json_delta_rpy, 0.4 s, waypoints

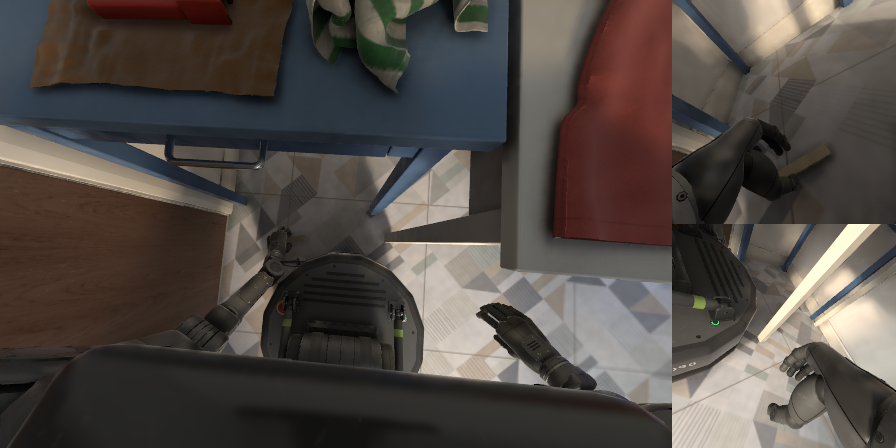R 111 -380 358, -7 -5 -100, 82 57 -8, 50, tips 15 14 124, 21 79 125, 4 79 125, -13 79 122, -27 82 110. L 290 244 49, 3 -6 -100, -97 -24 -1, 36, tips 15 -21 125, 23 -72 126, 6 -73 125, -10 -40 66, -22 -39 60. Base. Head 5 55. Camera 300 5 973, 8 5 -100, 8 -100 -5

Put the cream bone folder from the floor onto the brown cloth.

{"right": {"position": {"x": -0.2, "y": 0.0, "z": 0.1}, "rotation": {"roll": 0.0, "pitch": 0.1, "yaw": 0.0}, "thumb": {"thumb_x": 0.0, "thumb_y": -0.2, "thumb_z": 0.0}, "index": {"index_x": 0.0, "index_y": 0.1, "index_z": 0.0}, "middle": {"middle_x": 0.1, "middle_y": -0.3, "middle_z": -0.1}, "ring": {"ring_x": 0.0, "ring_y": 0.2, "ring_z": 0.0}, "little": {"little_x": 0.1, "little_y": 0.2, "little_z": 0.0}}, "left": {"position": {"x": 1.5, "y": -1.3, "z": -36.7}, "rotation": {"roll": -0.6, "pitch": -0.6, "yaw": 0.0}, "thumb": {"thumb_x": 0.1, "thumb_y": 0.3, "thumb_z": 0.0}, "index": {"index_x": 0.1, "index_y": 0.2, "index_z": -0.2}, "middle": {"middle_x": 0.0, "middle_y": 0.4, "middle_z": -0.1}, "ring": {"ring_x": -0.1, "ring_y": 0.0, "ring_z": 0.1}, "little": {"little_x": 0.3, "little_y": 0.0, "little_z": 0.1}}, "base": {"forward": -0.1, "left": 0.0, "turn_left": 0.0}}
